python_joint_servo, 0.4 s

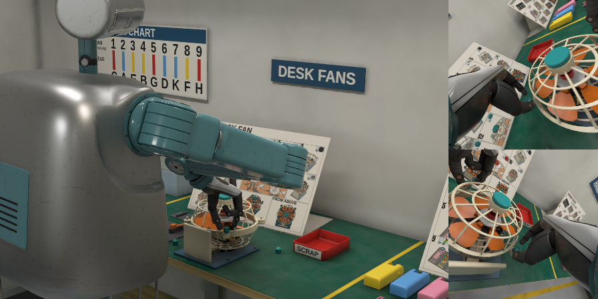R joints 75 16 -97 116 32 -113 123, 419 -63 911, 7 -4 -100, 88 -46 8, 11, tips 15 28 125, 15 66 126, 6 43 73. L joints 94 32 -112 92 58 -30 43, 558 77 911, 6 -6 -100, -77 64 -8, 11, tips 15 -28 124, 15 -65 126, 7 -43 73. Torso joints 333. Base. Camera -754 -1112 1478, 72 65 -23, 67 -74 1
right.servo_j([1.306, 0.286, -1.694, 2.021, 0.556, -1.966, 2.143])
right.gripper.move(0.011)
right.move_thumb(0.015, 0.028, 0.125)
right.move_index(0.015, 0.066, 0.126)
right.move_middle(0.006, 0.043, 0.073)
left.servo_j([1.633, 0.551, -1.960, 1.605, 1.004, -0.523, 0.742])
left.gripper.move(0.011)
left.move_thumb(0.015, -0.028, 0.124)
left.move_index(0.015, -0.065, 0.126)
left.move_middle(0.007, -0.043, 0.073)
torso.move(0.333)
base.move(0.000, 0.000, 0.000)

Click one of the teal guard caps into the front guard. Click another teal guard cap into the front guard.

right.servo_j([1.354, 0.283, -1.718, 2.039, 0.605, -1.961, 2.178])
right.move_thumb(0.015, 0.029, 0.125)
right.move_index(0.015, 0.065, 0.126)
right.move_middle(0.006, 0.044, 0.073)
left.servo_j([1.651, 0.562, -1.961, 1.621, 1.022, -0.531, 0.734])
left.move_thumb(0.015, -0.029, 0.124)
left.move_middle(0.007, -0.043, 0.074)
